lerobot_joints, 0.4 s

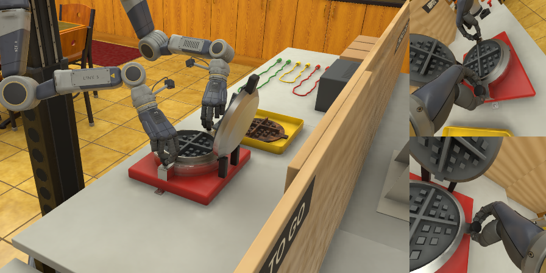R joints 38 22 -75 88 -10 -74 60, 498 -126 905, -1 0 -100, 95 -32 -1, 23, tips 15 28 124, 24 66 125, 7 67 125, -10 43 56, -22 42 51. L joints 28 27 -35 70 49 -79 -70, 498 130 905, 0 0 -100, -30 96 0, 23, tips 15 -28 124, 24 -65 125, 7 -66 125, -10 -43 56, -22 -42 51. Torso joints 735. Base. Camera 1051 -922 1484, -42 78 -47, 87 49 3
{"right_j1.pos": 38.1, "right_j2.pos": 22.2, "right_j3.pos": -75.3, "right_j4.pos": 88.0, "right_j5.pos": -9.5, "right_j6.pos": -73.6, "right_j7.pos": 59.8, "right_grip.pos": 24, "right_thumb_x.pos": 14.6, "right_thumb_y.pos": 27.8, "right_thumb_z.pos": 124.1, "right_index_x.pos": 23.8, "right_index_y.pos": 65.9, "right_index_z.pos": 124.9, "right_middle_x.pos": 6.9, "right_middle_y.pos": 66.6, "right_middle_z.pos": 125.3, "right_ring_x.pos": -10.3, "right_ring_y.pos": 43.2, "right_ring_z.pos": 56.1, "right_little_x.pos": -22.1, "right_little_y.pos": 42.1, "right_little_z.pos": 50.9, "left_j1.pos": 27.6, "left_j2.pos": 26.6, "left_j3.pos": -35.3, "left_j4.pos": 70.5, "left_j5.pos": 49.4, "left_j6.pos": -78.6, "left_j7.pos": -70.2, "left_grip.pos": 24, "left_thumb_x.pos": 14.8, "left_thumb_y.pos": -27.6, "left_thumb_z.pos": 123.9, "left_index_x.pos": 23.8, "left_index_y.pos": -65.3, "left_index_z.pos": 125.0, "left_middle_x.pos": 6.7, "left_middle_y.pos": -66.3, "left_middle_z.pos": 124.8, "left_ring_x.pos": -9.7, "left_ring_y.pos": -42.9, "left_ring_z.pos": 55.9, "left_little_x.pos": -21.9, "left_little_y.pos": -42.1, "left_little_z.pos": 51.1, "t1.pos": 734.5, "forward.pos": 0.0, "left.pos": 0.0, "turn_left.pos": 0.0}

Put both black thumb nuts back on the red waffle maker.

{"right_j1.pos": 3.9, "right_j2.pos": 33.6, "right_j3.pos": -53.1, "right_j4.pos": 67.2, "right_j5.pos": -8.1, "right_j6.pos": -103.6, "right_j7.pos": 110.3, "right_grip.pos": 8, "right_thumb_x.pos": 17.2, "right_thumb_y.pos": 41.8, "right_thumb_z.pos": 120.1, "right_index_x.pos": 22.8, "right_index_y.pos": 59.0, "right_index_z.pos": 122.9, "right_middle_x.pos": 5.9, "right_middle_y.pos": 59.4, "right_middle_z.pos": 122.3, "right_ring_x.pos": -10.4, "right_ring_y.pos": 43.5, "right_ring_z.pos": 56.0, "right_little_x.pos": -21.7, "right_little_y.pos": 42.1, "right_little_z.pos": 50.8, "left_j1.pos": 15.4, "left_j2.pos": 48.5, "left_j3.pos": -43.3, "left_j4.pos": 39.1, "left_j5.pos": 64.7, "left_j6.pos": -95.8, "left_j7.pos": -115.0, "left_grip.pos": 9, "left_thumb_x.pos": 15.0, "left_thumb_y.pos": -43.8, "left_thumb_z.pos": 119.8, "left_index_x.pos": 22.9, "left_index_y.pos": -57.4, "left_index_z.pos": 123.0, "left_middle_x.pos": 6.7, "left_middle_y.pos": -59.4, "left_middle_z.pos": 122.8, "left_ring_x.pos": -9.8, "left_ring_y.pos": -43.2, "left_ring_z.pos": 55.7, "left_little_x.pos": -21.5, "left_little_y.pos": -42.1, "left_little_z.pos": 51.1, "t1.pos": 733.9, "forward.pos": -0.1, "left.pos": 0.0, "turn_left.pos": 0.0}
